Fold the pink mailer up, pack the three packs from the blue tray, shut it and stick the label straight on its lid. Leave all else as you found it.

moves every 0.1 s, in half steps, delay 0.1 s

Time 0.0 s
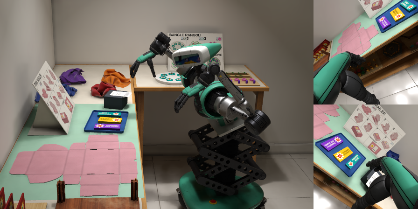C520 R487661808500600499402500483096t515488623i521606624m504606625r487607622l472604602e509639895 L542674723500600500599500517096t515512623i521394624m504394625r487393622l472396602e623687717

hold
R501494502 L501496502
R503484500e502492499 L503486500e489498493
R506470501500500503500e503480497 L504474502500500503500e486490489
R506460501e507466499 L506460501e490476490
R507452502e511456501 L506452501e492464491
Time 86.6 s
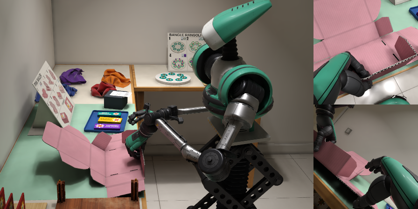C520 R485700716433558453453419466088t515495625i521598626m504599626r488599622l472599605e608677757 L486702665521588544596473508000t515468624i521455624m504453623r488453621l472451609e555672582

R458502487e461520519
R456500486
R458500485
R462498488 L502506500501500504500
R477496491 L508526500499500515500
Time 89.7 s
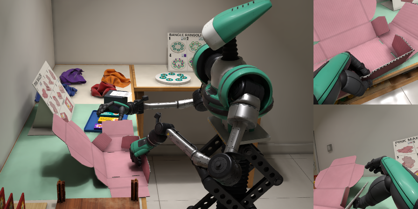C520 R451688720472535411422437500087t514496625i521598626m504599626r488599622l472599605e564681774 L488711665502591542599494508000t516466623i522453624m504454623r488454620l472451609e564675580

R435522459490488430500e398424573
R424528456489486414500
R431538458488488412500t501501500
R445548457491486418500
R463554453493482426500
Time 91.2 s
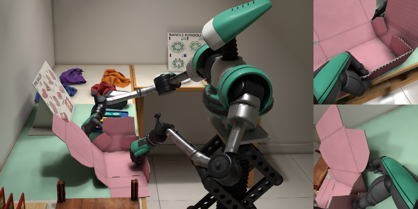C520 R437701695547532418413534464088t515495624i521598626m504599626r488599622l472599605e515660765 L488711665502591542600494508000t516466623i520453624m504454623r488454620l472451609e564675580

R503492477502484498500
R505488468502476498500
R506488466502474500500
R519490475502484502500 L502512500499500496500t501470486r500501500
R534492486t502500500 L502512500500500492500
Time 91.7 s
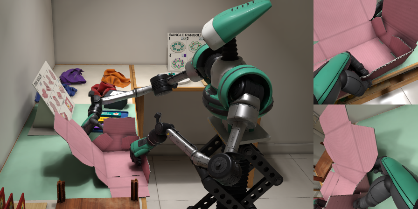C520 R439699691559532426420535452087t514496624i521598626m504599626r488599622l472599605e510657758 L488711665502591542600494508000t516466623i520453624m504454623r488454620l472451609e564675580

R547494497499502504500 L502512500499500488500
R549492501497506505500i501501499e545506563 L502512500499498488500
R549492501497506505500 L502512500501498487500
R547492499499506504500t501499500 L502512500501500487500
R536496498i500499500 L502510500500500490500
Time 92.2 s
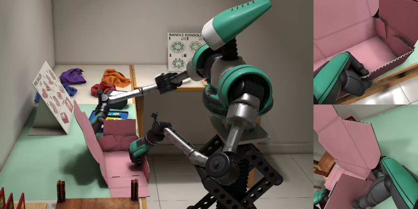C520 R449697690557534425418532452088t515496624i521600625m504599626r488599622l472599605e518659770 L488711665508590543599487508000t515466623i520453624m504453623r488454620l472451609e562675581

hold
hold
Rm501498500
hold
R504500499500502498500
R510500500501508494500
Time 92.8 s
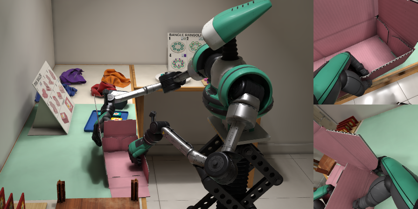C520 R453696690556534425417531453089t515495624i521599625m504599625r488599622l472599605e522659774 L488711665511590543598484508000t515466623i520453624m504453623r487454620l472451609e561674581

R515500501504514489500m500498500
R514500497504522489500
R512502491501528496500r499498500 L502510500
R514504489499528504500m499497500
R514508489497522515500t504500501
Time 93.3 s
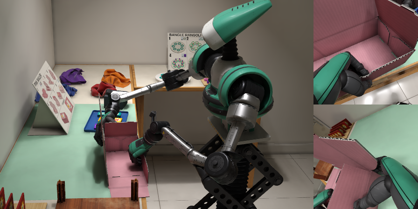C520 R455696689544533417412536468089t513495624i521599625m505599625r488601621l472599605e528657781 L488711665512590543598483508000t515466623i520454624m504454623r488454620l472451609e561674581

R514512489497514521500r499497501
R514514491497508523500t503501501
R511510493497504515500
R507508494499502506500t497502500i499499501r500497501
Rt495502500
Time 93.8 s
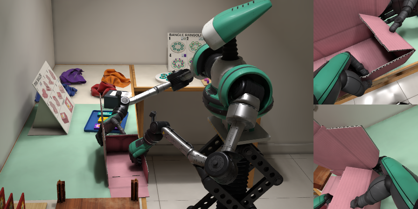C520 R457698688532536412406522474089t521494625i521599625m504598625r487599622l472599605e533659784 L488711665512590543598483508000t515466623i520454624m504454623r488454620l472451609e561674581

Rt494502500
Rt493502500
R505508497501500504500t492503500r500498500
R508510498500502508500t491503500m501499500
R508510500498502511500t490503500i501500500
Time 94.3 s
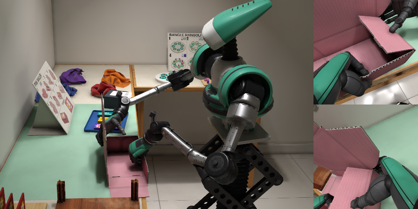C520 R457698688532536412406521474088t520495625i520598626m504598625r487599622l472599605e533659784 L488711665512590543598483508000t515466623i520454624m504454623r488454620l472451609e561674581

R508510500498502511500t489502499
R504510501500500508500t488500499 Lt500470486m501512493
Rt488499499m500500501r501498500
R502506500502502498500t488499499
R500502498502508489500t489498498
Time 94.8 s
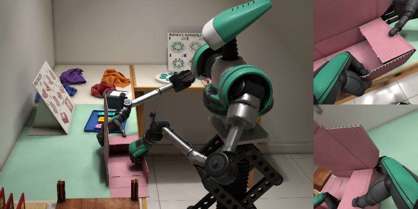C520 R458698688529536411404515475085t517498625i521598626m504598626r488598622l472599605e535660784 L488711665512590543598484508000t515466623i520454624m504454623r488454620l472451609e561675581

R501500494503516487500t490498498m499500500
R502502489503522493500t492498498
R500502492502520502500t494498499
R497502497506516507500t496500500i499500500r499498500
R494500499508514508500t498501500e485464514
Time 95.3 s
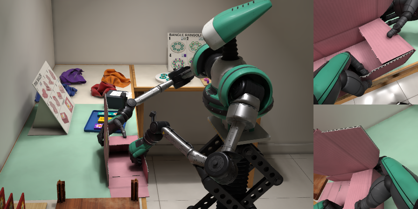C520 R457698687519536409403521488089t510494623i521598626m504598626r488599621l472599605e534656787 L488711665512590543598483508000t515466623i520454624m504454623r488454620l472451609e561674581

R492498502508512508500t499503501
R492496502506512509500t500504501r500501500
R494496501508512508500t501505502r500502500
R500496500508516506500t501505501
R501498506509522504500t501505501
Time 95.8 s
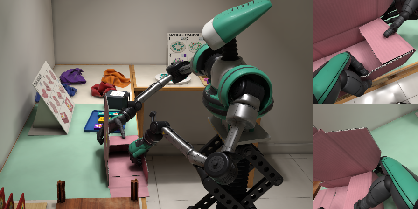C520 R456697687507542410401515499091t512493624i520599625m504598626r487598621l472599605e532650789 L488711665512590543598483508000t515466623i520454624m504454623r488454620l472451609e561675581

R502500510509526502500t501504501i501499500r500498500
R501500512509528502500t501507502i501497501m500499500r500495500l501496502
R507502513512532499500t501508502i500496501e548556479
R518504514519544492500e549560470
R526506517521554483500t499507501i500496501m500498500l500498501e544564459
